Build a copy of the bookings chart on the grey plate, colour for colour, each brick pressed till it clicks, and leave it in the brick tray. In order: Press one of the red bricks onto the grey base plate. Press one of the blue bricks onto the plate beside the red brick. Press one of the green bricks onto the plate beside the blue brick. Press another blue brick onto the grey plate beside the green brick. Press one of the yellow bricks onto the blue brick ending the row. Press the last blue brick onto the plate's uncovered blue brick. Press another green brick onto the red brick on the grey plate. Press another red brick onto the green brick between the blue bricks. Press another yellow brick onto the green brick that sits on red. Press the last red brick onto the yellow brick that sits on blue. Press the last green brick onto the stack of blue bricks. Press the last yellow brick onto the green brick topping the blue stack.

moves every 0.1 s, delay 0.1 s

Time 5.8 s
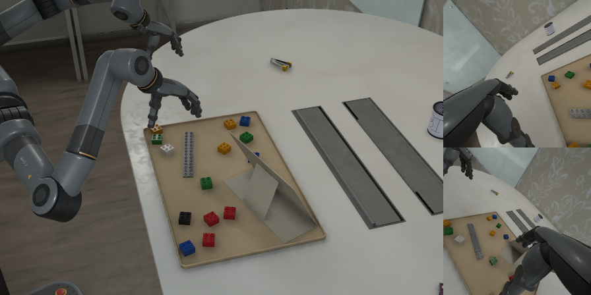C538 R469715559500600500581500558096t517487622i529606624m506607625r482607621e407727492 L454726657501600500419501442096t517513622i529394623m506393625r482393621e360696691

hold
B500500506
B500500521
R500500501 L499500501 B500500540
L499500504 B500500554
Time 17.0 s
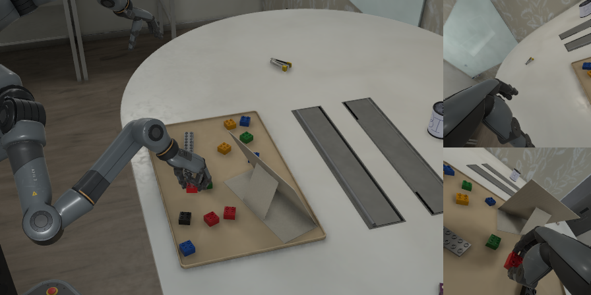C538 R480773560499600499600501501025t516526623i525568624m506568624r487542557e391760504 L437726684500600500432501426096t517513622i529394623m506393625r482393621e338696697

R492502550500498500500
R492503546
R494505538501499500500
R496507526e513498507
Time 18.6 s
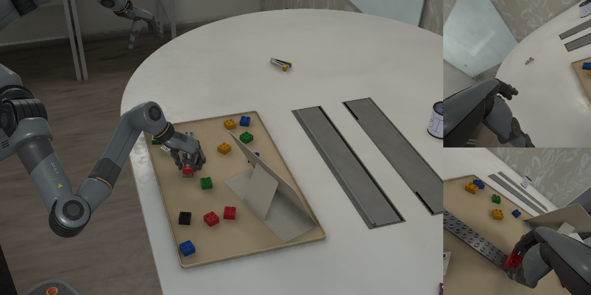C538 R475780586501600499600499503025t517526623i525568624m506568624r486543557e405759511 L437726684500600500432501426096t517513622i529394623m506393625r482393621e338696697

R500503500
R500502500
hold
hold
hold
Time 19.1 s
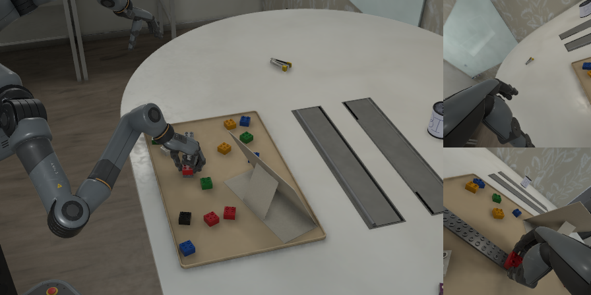C538 R475781586501600499600499503025t517526623i525568624m506568624r486543557e405759511 L437726684501600500432501426096t517513622i529394623m506393625r482393621e338696697

R500500499500499500500
hold
R500501500
R500503500
R500504500
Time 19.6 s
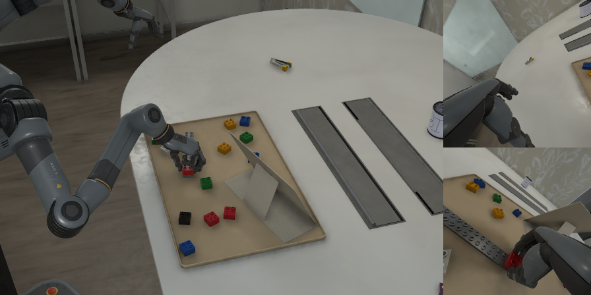C538 R475781586501600499600499504025t517526623i525568624m506568624r486543557e404759510 L437726684500600500432501426096t517513622i529394623m506393625r482393621e338696697

R500505500
R500507500
R500509500
R500510500
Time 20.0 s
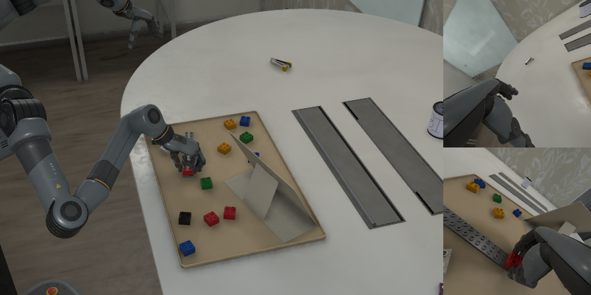C538 R475782586502600499600498504025t517526623i525568624m506568624r486543557e404760510 L437726684501600500432501426096t517513622i529394623m506393625r482393621e338696697

hold
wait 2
R500504500t503520495i499490498m500490497
R500501500t500501500i500500501m500499500
R500500500t500499500i500501500m500501500
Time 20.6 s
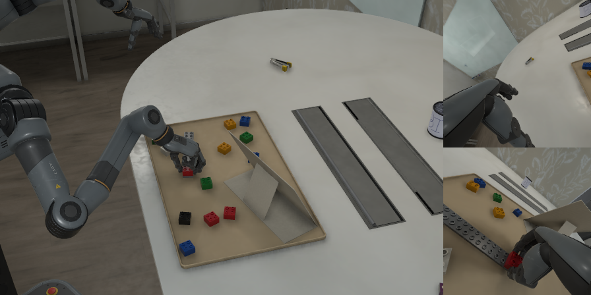C538 R475782586502600499600498504025t517526623i525568624m506568624r486543557e404760510 L437726684501600500432501426096t517513622i529394623m506393625r482393621e338696697

Rt500499500i500502500m500502500
R499499500t500499499i500502499
R500497500t500498500i500502500m500502500
R500489500t500491500i501508500m500508500r500499504
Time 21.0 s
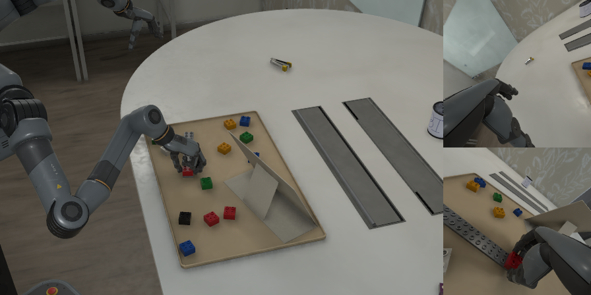C538 R475782586501600499600499504030t517523623i526570625m506570625r486543557e404760510 L437726684500600500432501426096t517513622i529394623m506393625r482393621e338696697

R500482497500501500500t500491500i501508500m500509500r500499505
R501481486500505500500t500494500i501505500m500506500r500499505
R502483473500511500500r500499505
R501487463500515500500r500499505e489499492
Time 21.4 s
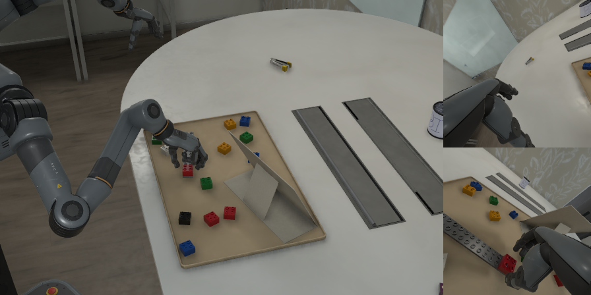C538 R476776584501600499600499501046t517515623i526578625m506578625r487542561e405759511 L437726684500600500432501426096t517513622i529394623m506393625r482393621e338696697

R501490457500518500500r500499504e486499491
R500492454500519500500
R500492453499519500500
R499493453499519501500
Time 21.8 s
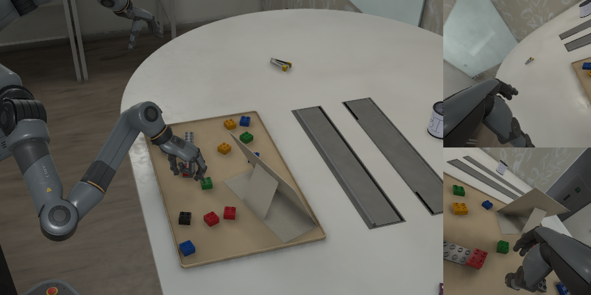C538 R476771566501600500597499476046t517515623i526578625m506578625r487540566e398760507 L437726684500600500432501426096t517513622i529394623m506393625r482393621e338696697

R498494453500519501500
R498496452500519500500
R500497452499519500500e488499495
R502498453499519500500e492498495
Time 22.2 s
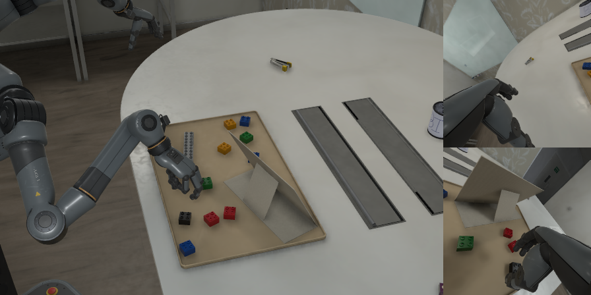C538 R476768545500600500586500449046t517515623i526578625m506578625r487540566e391762506 L437726684500600500432501426096t517513622i529394623m506393625r482393621e338696697

R503499455499518500500e494499497
R504500455500518500500e496499498
R505501455500518500500
R504503460499517500500
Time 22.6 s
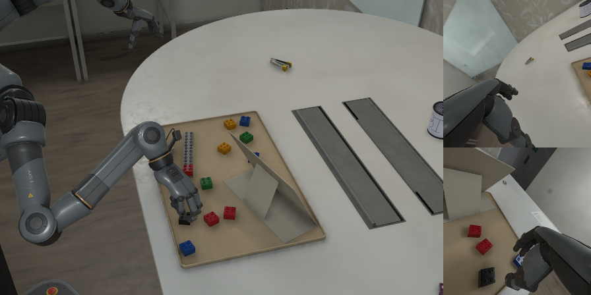C538 R477768524500600500569500427046t517515623i526578625m506578625r487540566e388761504 L437726684500600500432501426096t517513622i529394623m506393625r482393621e338696697

R503505468499514500500
R502507479500509500500
R501508489500504500500
R500506495
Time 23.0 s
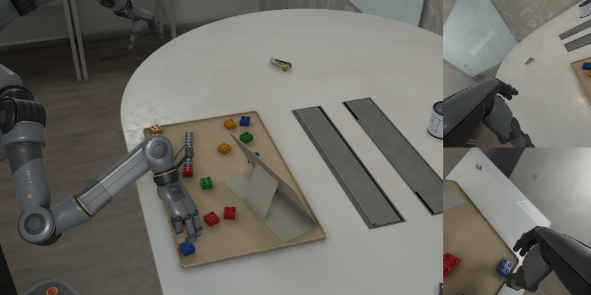C538 R479770510499600500552501415046t517515623i526578625m506578625r487540566e388761504 L437726684500600500432501426096t517513622i529394623m506393625r482393621e338696697

R500504499
hold
R500501501500501500500
hold
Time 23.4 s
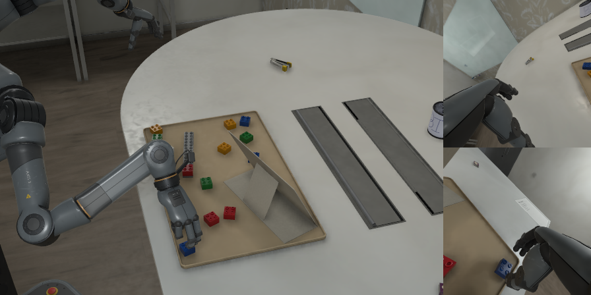C538 R479772509499600500551500414046t517515623i526578625m506578625r487540566e387762504 L437726684500600500432501426096t517513622i529394623m506393625r482393621e338696697

hold
R500504500
R499509500
R499515500
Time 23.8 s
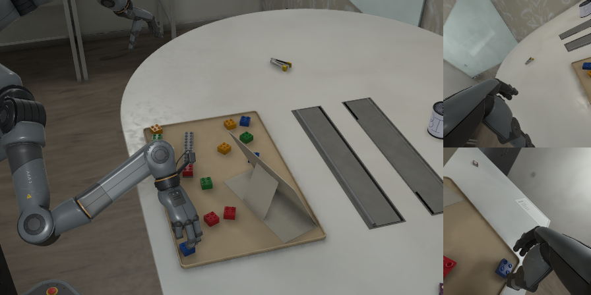C538 R479773509499600500550500414046t517515623i526578625m506578625r487540566e387762505 L437726684500600500432501426096t517513622i529394623m506393625r482393621e338696697

R499519500t500503500i500497500m500497500e491502500
R500519500t500504500i500498500m500498499
R500517500t501513498i500494499m500494498r500500498
R500512500t500504500i500496500m500496500r500500501
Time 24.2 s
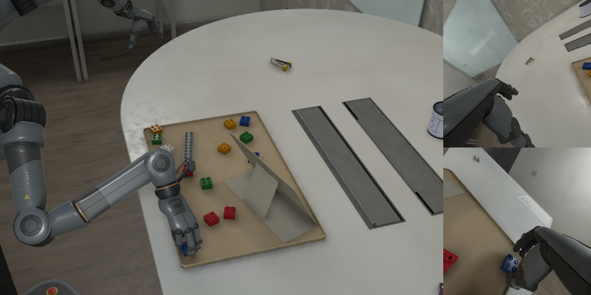C538 R479780509499600500550500414042t517517623i526576625m506577625r487540566e384763505 L437726684500600500432501426096t517513622i529394623m506393625r482393621e338696697

R500506500t500503500i500495500m500496500r500500501
Rt500501501m500497501
R499500500i500496500m500496500
Rt500503500i500496500m500496500
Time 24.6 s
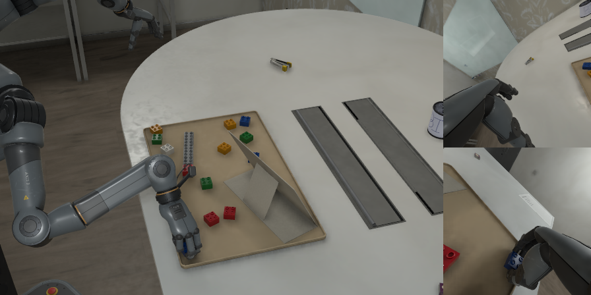C538 R479784509499600500550500414032t517523623i526571625m506572624r487540567e383764505 L437726684500600500432501426096t517513622i529394623m506393625r482393621e338696697

Rt500499500i500501500m500495500
R500499500t500508498i500497499m500497499r500500499
R500491500t502523493i499490497m500491496r500500497
R500482503500499499500t504536487i499483495m500485494
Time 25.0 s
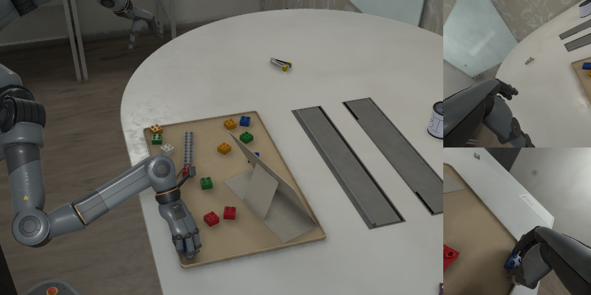C538 R479784509499600500550500414029t517523623i526569624m506568625r487540567e383764505 L437726684500600500432501426096t517513622i529394623m506393625r482393621e338696697

R500477515500495499500t504536485i499482494m500483493r500500497
R501477529500490500500t504535486i498481494r500500497
R502482541500486501500m500482493r500500497e513495499
R501489548500484500500r500500497e513496500
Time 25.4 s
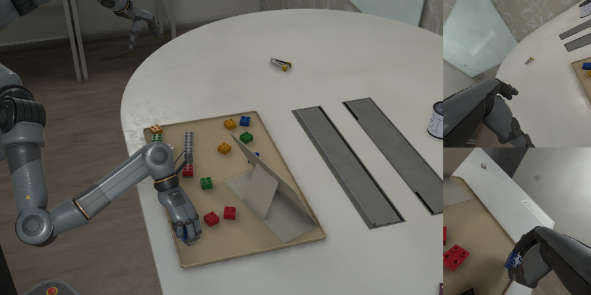C538 R479775515500600500557500418025t517527623i526569624m506569624r487541563e387763505 L437726684500600500432501426096t517513622i529394623m506393625r482393621e338696697

R500494551500483500500r500500497e512498502
R500496552500482500500
R499496551500482500500r500501497
R498496551501482500500
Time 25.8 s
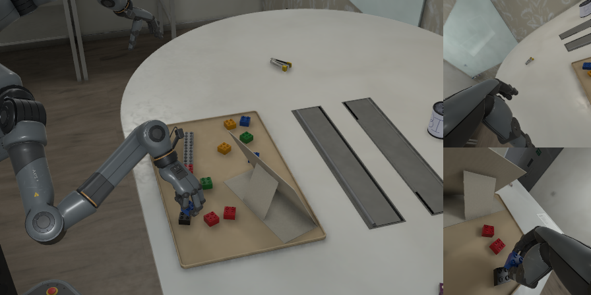C538 R479771537500600499576499435025t516527623i525568624m506569624r487541559e392762506 L437726684500600500432501426096t517513622i529394623m506393625r482393621e338696697

R498496551501482500500
R497496552501482501500r500501499e520496507
R496497551501483501500e521494507
R496499551501483500500
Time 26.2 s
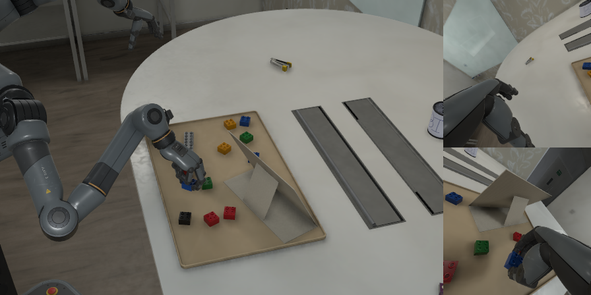C538 R478770560500600499591500458025t516527623i525568624m506569624r487542557e400761509 L437726684500600500432501426096t517513622i529394623m506393625r482393621e338696697

R496501551501483500500
R496504551501484500500
R496506551500484500500
R497508549500485500500
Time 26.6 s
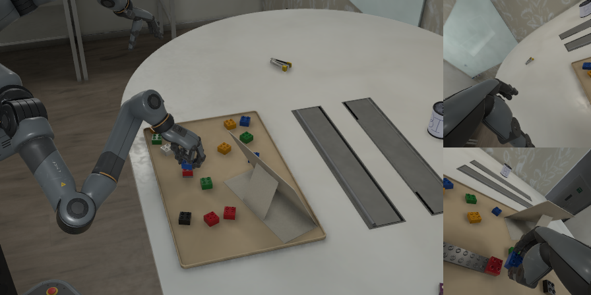C538 R476770582500600499598500482025t516527623i525568624m506569624r487542557e410759514 L437726684500600500432501426096t517513622i529394623m506393625r482393621e338696697

R497511541501488500500
R498513530501491500500
R499513517501494500500
R499511507
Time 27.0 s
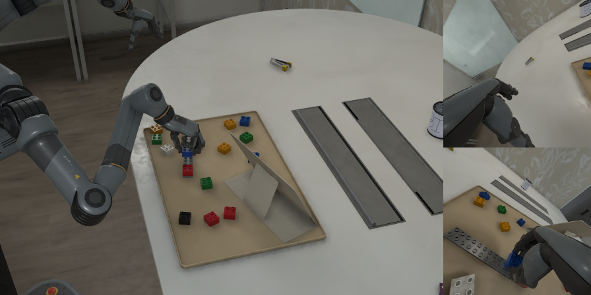C538 R475775600500600499600500501025t516527623i525568624m506569624r487542557e418758521 L437726684500600500432501426096t517513622i529394623m506393625r482393621e338696697

R499509501e498500497
R500506499t506535485r500501499
hold
R500500500
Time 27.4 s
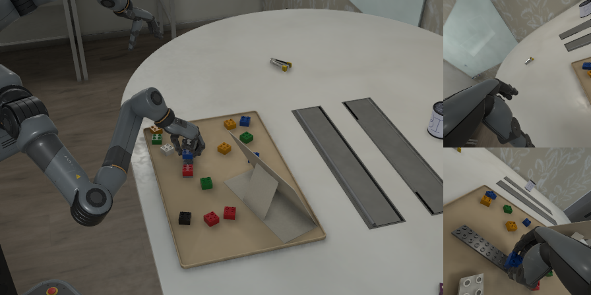C538 R474779602500600499600500503025t516527623i525568624m506569624r486542557e417758520 L437726684500600500432501426096t517513622i529394623m506393625r482393621e338696697

hold
hold
R500502500501499499500
R500504500
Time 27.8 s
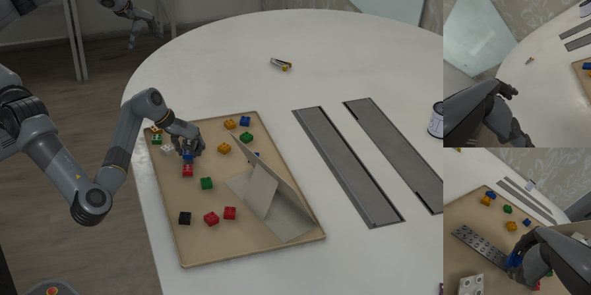C538 R474779602500600500600500503025t517527623i526569624m506568624r486543556e417759520 L437726684500600500432501426096t517513622i529394623m506393625r482393621e338696697

R500504500
R500504500
R499504500
R499503500
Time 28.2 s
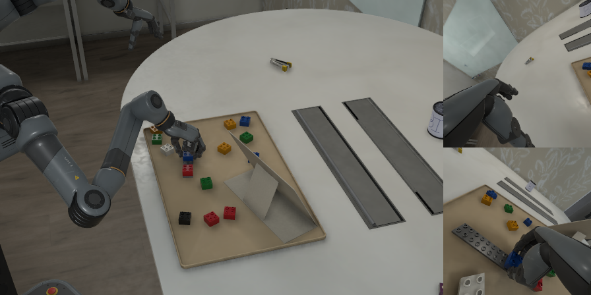C538 R475781602501600500600499504025t517527623i525569624m506568624r486543556e416759519 L437726684500600500432501426096t517513622i529394623m506393625r482393621e338696697

hold
hold
R500500500
R500499500
R499498500500499499500
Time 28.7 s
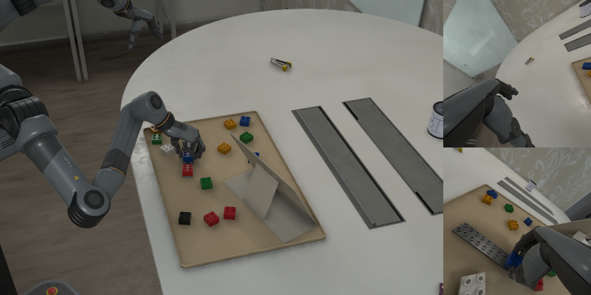C538 R474781602501600500600499504025t517527623i525569624m506569624r486543556e416759519 L437726684500600500432501426096t517513622i529394623m506393625r482393621e338696697

hold
R499501499
R500503500
R500503500
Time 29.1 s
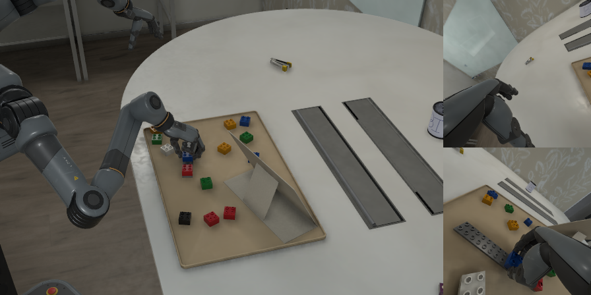C538 R474781602502600501600498505025t517527623i526569624m506568624r486543556e415759519 L437726684500600500432501426096t517513622i529394623m506393625r482393621e338696697

R500503500
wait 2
R501501500500500501500
R501500501500501501500
R501500501500501501500
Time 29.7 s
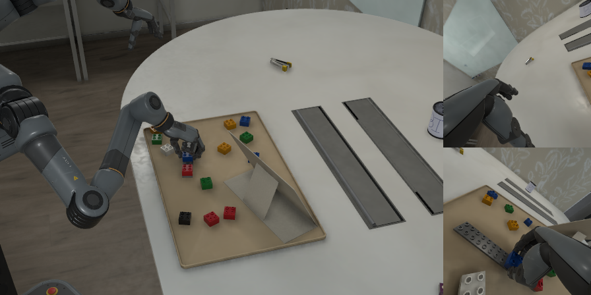C538 R474781602502600501600498505025t517527623i525569624m506568624r486543556e415759519 L437726684501600500432501426096t517513622i529394623m506393625r482393621e338696697

hold
R500500500
R499501500
R499503500
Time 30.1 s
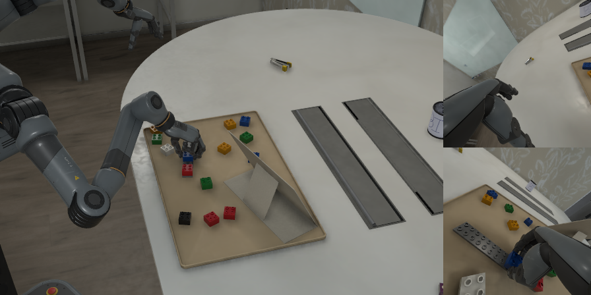C538 R474781602501600501600499504025t517527623i526569624m506568624r486543556e416759519 L437726684500600500432501426096t517513622i529394623m506393625r482393621e338696697

R499505500
R499506499t504534486i498480494
R499508500
R499509500
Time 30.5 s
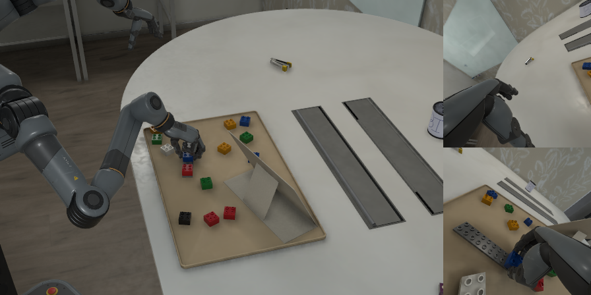C538 R474782602502600501600498504025t517527623i526569624m506569624r486543556e415759519 L437726684501600500432501426096t517513622i529394623m506393625r482393621e338696697

R500510500
hold
R499508499
hold
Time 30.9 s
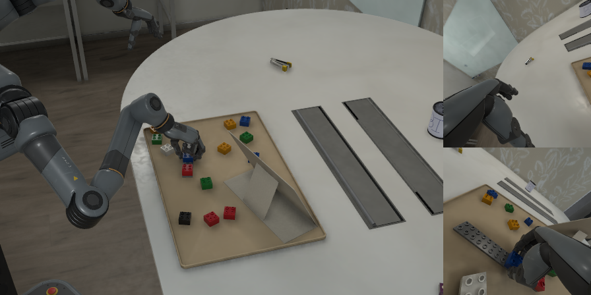C538 R474782602502600501600498504025t517527623i526569624m506569624r486543556e415760519 L436726684501600500432501426096t517513622i529394623m506393625r482393621e338696697

hold
R499504500t503526491i499485496m500486495
R500501500t501509498i500495499m500495499
R500500500t500499500i500501500m500501500
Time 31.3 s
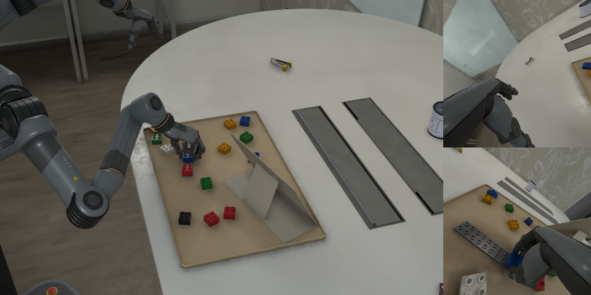C538 R474782602501600501600499504025t517527623i526569624m506569624r486543556e415760519 L437726684501600500432501426096t517513622i529394623m506393625r482393621e338696697

Rt500499500
R499500500t500499500i500502500m500502500
R499497499t500499500i500502500m500502500
R499490500t500493500i501505500m500505500r500499502
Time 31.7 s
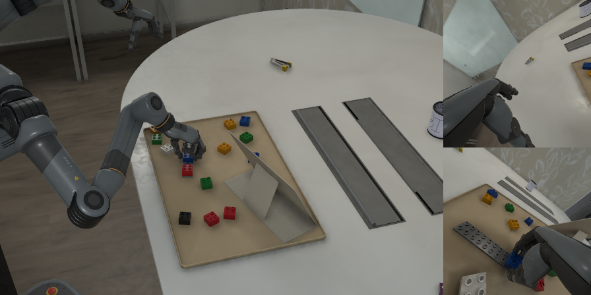C538 R474782602501600501600499504030t517524623i526571625m506571624r486543556e416760519 L437726684500600500432501426096t517513622i529394623m506393625r482393621e338696697

R502482501500499500500t500490500i501508500m500508500r500498506
R510478506500495500500t500492500r500497506
R520478512500490500500i500503500m500503500r500498507e517488508
R529482516500486500500r500499505
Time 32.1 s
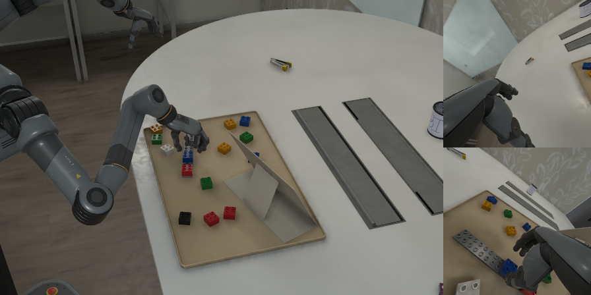C538 R477774604501600501600499509046t517516623i526579625m506578625r487541562e418758521 L437726684501600500432501426096t517513622i529394623m506393625r482393621e338696697

R534486519500483500500i500499500r500500504
R538488522500482500500
R540490523500482500500
R542492524500483500500
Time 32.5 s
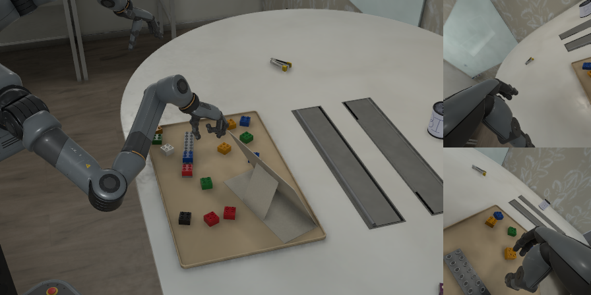C538 R493768613500600500594500534046t517515623i526578625m506578625r487540566e427752527 L437726684501600500432501426096t517513622i529394623m506393625r482393621e338696697

R543495525501483500500
R543500525501482500500
R542504525501483499500
R535508522501485499500
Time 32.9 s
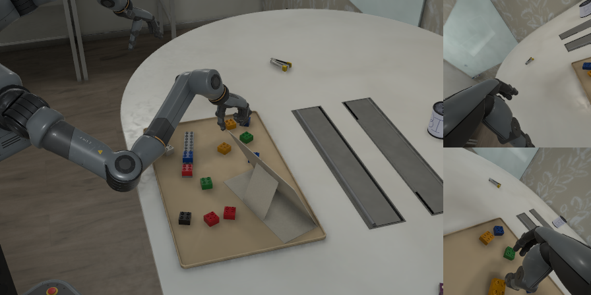C538 R511767623499600500582501557046t517515623i526578625m506578625r487540566e437747540 L437726684501600500432501426096t517513622i529394623m506393625r482393621e338696697

R526511517500489499500
R515512510500493499500
R506511504
R501509501500499500500
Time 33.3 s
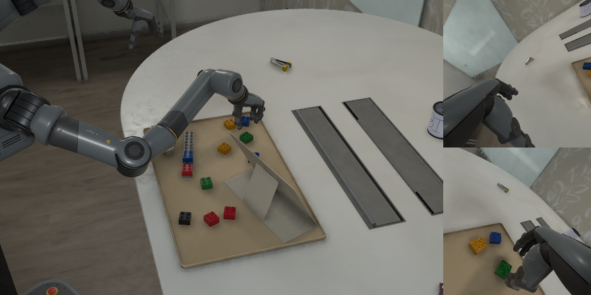C538 R521771629500600500573500569046t517515623i526578625m506578625r487540566e441745552 L437726684500600500432501426096t517513622i529394623m506393625r482393621e338696697

R500505500
R500502500
hold
hold
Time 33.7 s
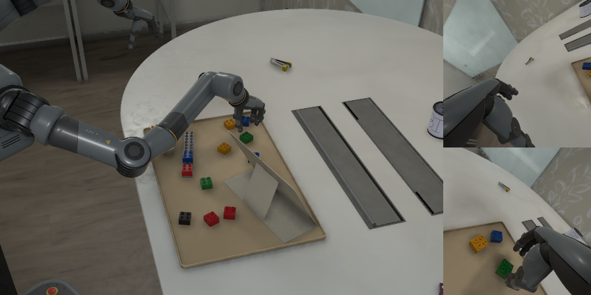C538 R522773629500600500572500569046t517515623i526578625m506578625r487540566e441746553 L437726684500600500432501426096t517513622i529394623m506393625r482393621e338696697

hold
R499504499
R499509498
R499514498
R499518499t500503500i500497500m500497500
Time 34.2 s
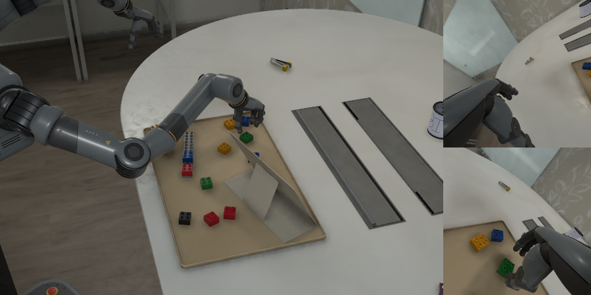C538 R521775629500600500572500569046t517515623i526578625m506578625r487540566e441746552 L437726684500600500432501426096t517513622i529394623m506393625r482393621e338696697

R499518500t500504500i500498500m500498500
R500516500t501513499i500494500m500494499r500500498
R500511500t500503500i500496500m500496500r500500501
R499506500t500503500i500495500m500495500r500500501
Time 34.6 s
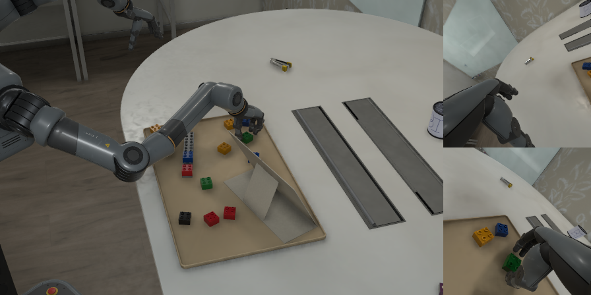C538 R521782629500600500572500569039t517519623i526575625m506576624r487540566e439749552 L437726684500600500432501426096t517513622i529394623m506393625r482393621e338696697

Rt499501501i500495500m500496501
Ri500495500m500495500
R500499500t500503500i500495500m500495500
Rt500499500i500499500m500497500
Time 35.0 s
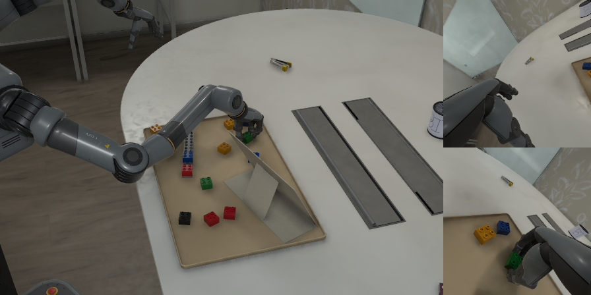C538 R521784629500600500572500569030t517523624i526569625m506570625r487540567e439750552 L437726684500600500432501426096t517513622i529394623m506393625r482393621e338696697

Rt501515496i499493498m500494497r500500498
Rt503530491i499487496m500488495r500500497
Rt504539484i499482494m500483492
R501499500r500500497
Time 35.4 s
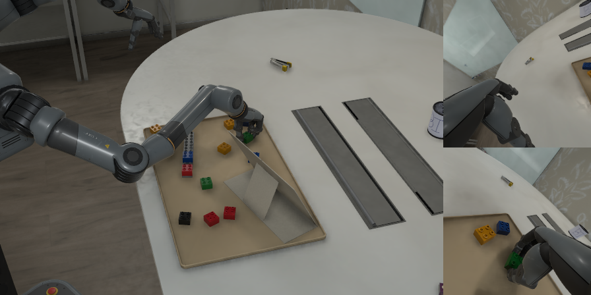C538 R521784629500600500572500569026t517525623i525567624m506568624r487540565e439750552 L437726684500600500432501426096t517513622i529394623m506393625r482393621e338696697

Rt505537485i498481494m500482493r500500497
hold
Rr500500497
hold
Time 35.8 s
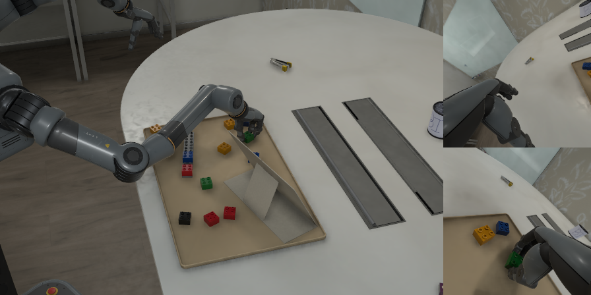C538 R522783629500600500572500569025t516526623i525568625m506568624r487540562e439750552 L437726684500600500432501426096t517513622i529394623m506393625r482393621e338696697

R499495499500501500500
R498487500r500501497
R491481500500504499500
R478478500500509499500
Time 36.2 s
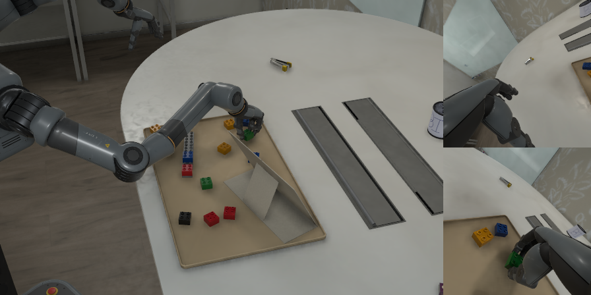C538 R521780629500600500574500568025t516526623i525568625m506568624r487541559e439749552 L437726684500600500432501426096t517513622i529394623m506393625r482393621e338696697

R467481499500514500500
R462484497500517500500r500501499
R461488494500518500500
R461491492500518501500
